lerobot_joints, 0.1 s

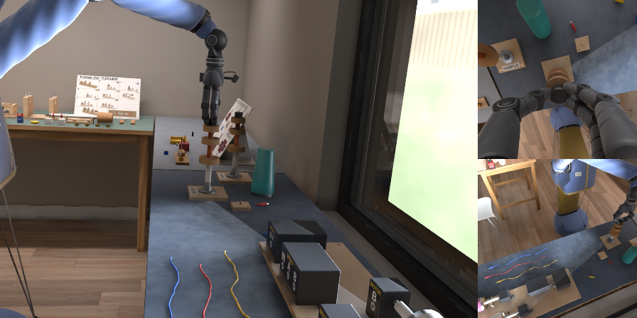R joints 134 10 -131 78 -69 48 -101, 872 -55 281, 1 0 -100, -30 -96 0, 19, tips 0 -21 176, 15 21 178, -15 20 178. Torso joints 507. Base. Camera 684 -1747 529, 17 96 -22, 99 -15 7
{"j1.pos": 133.9, "j2.pos": 9.9, "j3.pos": -130.8, "j4.pos": 78.0, "j5.pos": -69.1, "j6.pos": 47.7, "j7.pos": -101.5, "grip.pos": 13, "thumb_x.pos": 0.0, "thumb_y.pos": -21.2, "thumb_z.pos": 176.1, "index_x.pos": 15.2, "index_y.pos": 20.5, "index_z.pos": 177.8, "middle_x.pos": -15.2, "middle_y.pos": 20.3, "middle_z.pos": 178.0, "t1.pos": 507.0, "forward.pos": 0.0, "left.pos": 0.0, "turn_left.pos": 0.0}

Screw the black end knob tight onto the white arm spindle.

{"j1.pos": 131.5, "j2.pos": 11.1, "j3.pos": -126.1, "j4.pos": 76.4, "j5.pos": -75.1, "j6.pos": 44.6, "j7.pos": -77.2, "grip.pos": 3, "thumb_x.pos": 0.0, "thumb_y.pos": 8.6, "thumb_z.pos": 161.6, "index_x.pos": 15.2, "index_y.pos": -0.9, "index_z.pos": 169.3, "middle_x.pos": -15.2, "middle_y.pos": -2.9, "middle_z.pos": 168.5, "t1.pos": 507.1, "forward.pos": 0.0, "left.pos": -0.1, "turn_left.pos": 0.0}
